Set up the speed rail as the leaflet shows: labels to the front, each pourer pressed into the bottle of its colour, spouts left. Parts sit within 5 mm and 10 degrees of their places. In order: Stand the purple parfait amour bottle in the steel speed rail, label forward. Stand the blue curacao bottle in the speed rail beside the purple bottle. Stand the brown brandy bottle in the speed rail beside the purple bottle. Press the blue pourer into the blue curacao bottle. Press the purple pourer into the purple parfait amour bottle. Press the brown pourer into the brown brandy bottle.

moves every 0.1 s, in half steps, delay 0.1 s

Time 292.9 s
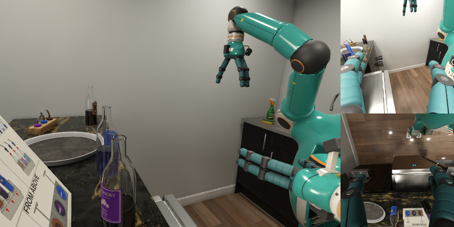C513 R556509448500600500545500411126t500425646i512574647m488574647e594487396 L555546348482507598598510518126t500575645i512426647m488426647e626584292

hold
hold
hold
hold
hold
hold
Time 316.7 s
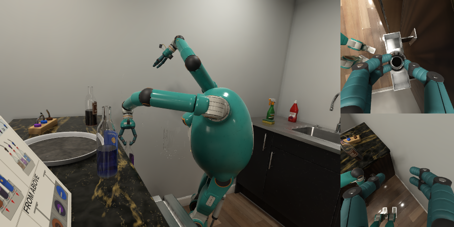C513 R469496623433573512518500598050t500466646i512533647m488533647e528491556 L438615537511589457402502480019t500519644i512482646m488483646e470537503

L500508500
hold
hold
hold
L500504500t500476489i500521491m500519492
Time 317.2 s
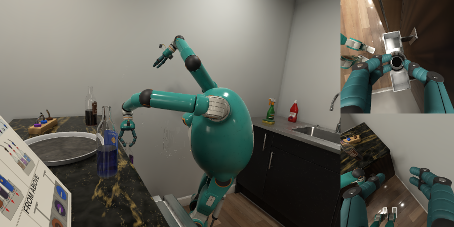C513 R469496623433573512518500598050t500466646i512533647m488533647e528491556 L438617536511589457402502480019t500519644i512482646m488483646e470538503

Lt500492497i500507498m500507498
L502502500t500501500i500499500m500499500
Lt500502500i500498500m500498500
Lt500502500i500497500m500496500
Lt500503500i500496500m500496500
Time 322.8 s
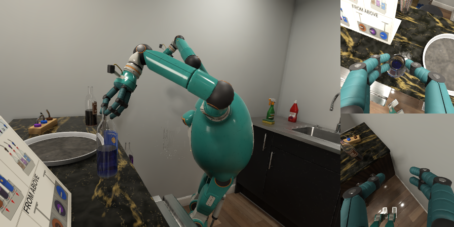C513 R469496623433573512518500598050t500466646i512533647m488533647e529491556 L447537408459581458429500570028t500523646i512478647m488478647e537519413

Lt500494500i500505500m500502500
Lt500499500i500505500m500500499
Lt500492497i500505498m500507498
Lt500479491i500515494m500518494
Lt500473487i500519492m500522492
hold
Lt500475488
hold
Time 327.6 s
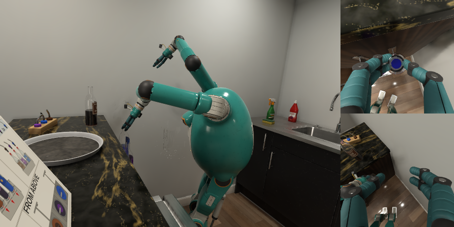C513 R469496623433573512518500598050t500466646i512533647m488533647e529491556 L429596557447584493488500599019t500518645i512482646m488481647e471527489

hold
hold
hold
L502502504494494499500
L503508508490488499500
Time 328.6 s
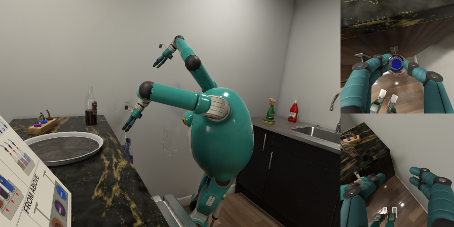C513 R469496623433573512518500598050t500466646i512533647m488533647e529491556 L429598558448584486482505598020t500518645i512482646m488481647e471528494

L500512502
hold
hold
L502496498
hold
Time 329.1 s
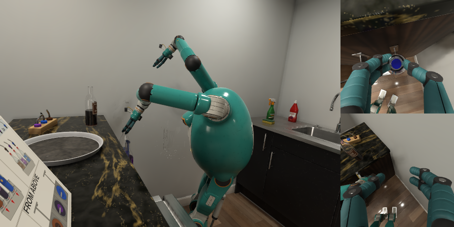C513 R469496623433573512518500598050t500466646i512533647m488533647e529491556 L429602558448584487482505598020t500518645i512482646m488481647e470530495

L502500500
L502520500e499506508
L502540502498500500500e499518512
L502550502e497528512
L502546500e497526510
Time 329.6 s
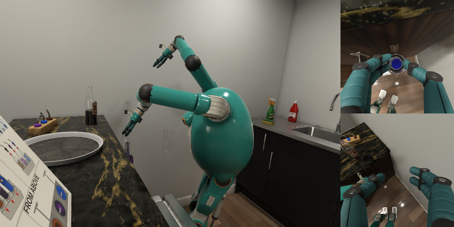C513 R469496623433573512518500598050t500466646i512533647m488533647e528491556 L429607558449585486482505598020t500518645i512482646m488481647e470532496

L502536498
L500522500t500469484i500528486m500529486
L502518500
L502518500
hold
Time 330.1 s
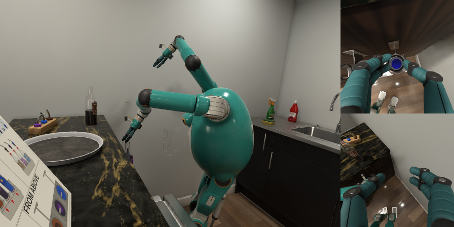C513 R469496623433573512518500598050t500466646i512533647m488533647e529491556 L429617558448585486482505598019t500518645i512482646m488481647e469538498

hold
hold
hold
L500504500t500484493i500515494m500515494
L500504500t500500501i500501500m500501500
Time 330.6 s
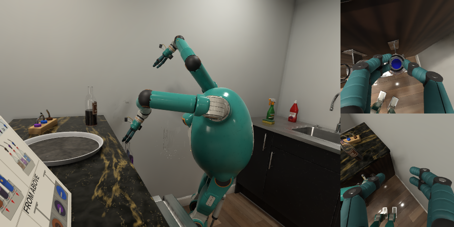C513 R469496623433573512518500598050t500466646i512533647m488533647e528491556 L429618558448584486482505598019t500518645i512482646m488481647e470538498

Lt500501500i500499500m500499500
Lt500502500i500497500m500497500
Lt500503500i500497500m500497500
Lt500507500i500493500m500494500
Lt500507500i500493500
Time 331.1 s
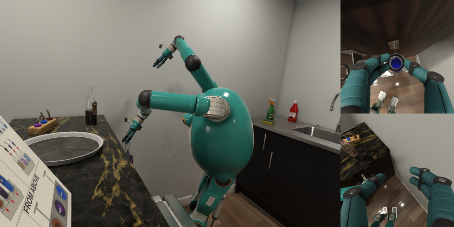C513 R469496623433574512518500598050t500466646i512533647m488533647e528491556 L429618558448584486482506598026t500521645i512478647m488478647e469539498

Li500494500
Li500497499
Li500500499
L508488503t500506500i500495500m500494500
L519466506
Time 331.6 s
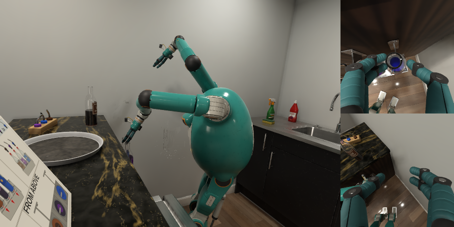C513 R469496623433573512518500598050t500466646i512533647m488533647e528491556 L429618558448584486482506598039t500528645i512472646m488473647e469539498

L527446509t500505500i500496500
L529434509
L514422504500498504500
L486408496497496508500
L465400492497496510500
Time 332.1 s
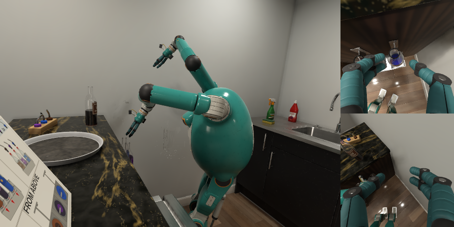C513 R469496623433573512518500598050t500466646i512533647m488533647e528491556 L435603560447584486482505598050t500534645i512467646m488467647e470530497

L453400488499496510500
L449402488499498510500
L447402488499502508500
L445402488501504508500
L441404485503506506500
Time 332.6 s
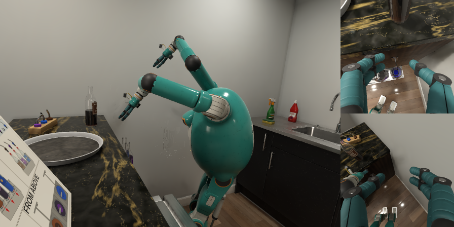C513 R469496623433573512518500598050t500466646i512533647m488533647e528491556 L422576557440579484480505598050t500534645i512467646m488467647e473517494

L441406485504510504500
L441406485504512504500
L442408483502510504500
L440408481502510504500
L438410479504508504500
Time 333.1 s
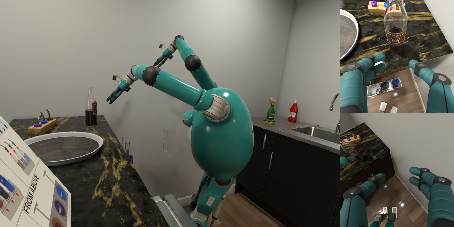C513 R469496623433573512518500598050t500466646i512533647m488533647e528491556 L406550553436577491488502599050t500534645i512467646m488467647e476509491

L439412475
L445420473500504502500
L456438477
L470460482500500502500
hold
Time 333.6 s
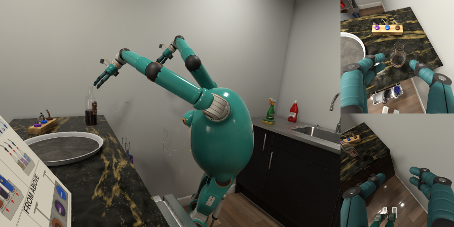C513 R469496623433573512518500598050t500466646i512533647m488533647e528491556 L392530547435576495493500600050t500534645i512467646m488467647e478505497

L498496498
hold
hold
L493496511
L486494520
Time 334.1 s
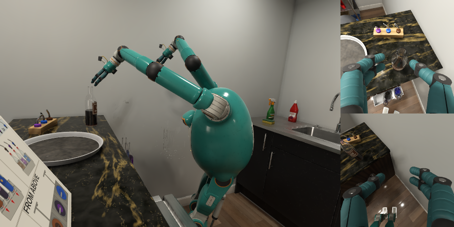C513 R469496623433573512518500598050t500466646i512533647m488533647e528491556 L389526545435576495492500600050t500534645i512467646m488467647e479505498

L490498517
hold
hold
hold
L500500500
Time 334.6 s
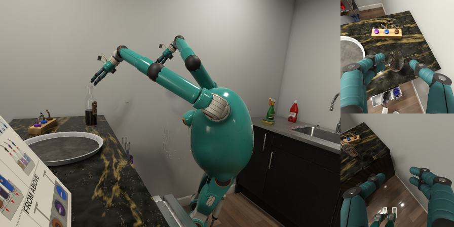C513 R469496623433573512518500598050t500466646i512533647m488533647e528491556 L387526548435576495492500600050t500534645i512467646m488467647e479506505

L500500502
L494510501500500502500
L484528500501502508500
L476542499501502510500t500495500i500505500m500506499
L472546499499500510500
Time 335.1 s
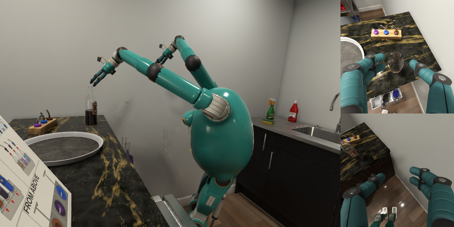C513 R469496623433573512518500598050t500466646i512533647m488533647e528491556 L386529548433574495493500600050t500534645i512467646m488467647e478507503

L476540501499500508500m500505500
L482532502t500492498i500506499m500506499
L488518499500500502500t500499500i500501500m500501500
L494508497500500502500
hold
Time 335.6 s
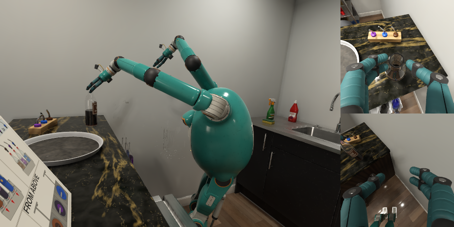C513 R469496623433573512518500598050t500466646i512533647m488533647e528491556 L380538548429570495493500600035t500526645i512474646m488474646e476512501

hold
Lt500495500i500504500m500504500
Lt500495500
Lt500495500i500504500m500504500
Lt500495500i500504500m500504500
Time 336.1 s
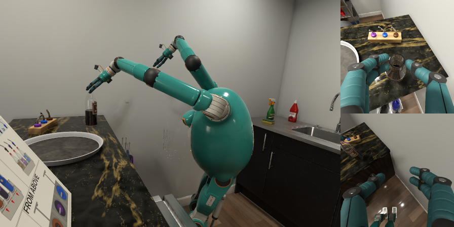C513 R469496623433573512518500598050t500466646i512533647m488533647e528491556 L380538548428569495493500600031t500524645i512476646m488477646e476512501

Lt500495500i500504500m500504500
Lt500498500i500504500m500504500
Lt500501500i500504500m500499500
Lt500494498i500503499m500504499
Lt500480492i500512496m500514495
Lt500468484i500521491m500523491
Lt500467482i500525489m500526489
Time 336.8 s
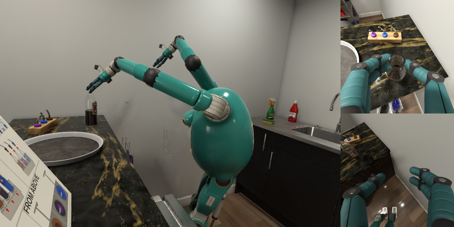C513 R469496623433573512518500598050t500466646i512533647m488533647e528491556 L380538548428569495493500600023t500520645i512480646m488480646e476512501

hold
Li500525489m500527489
hold
hold
L504472498
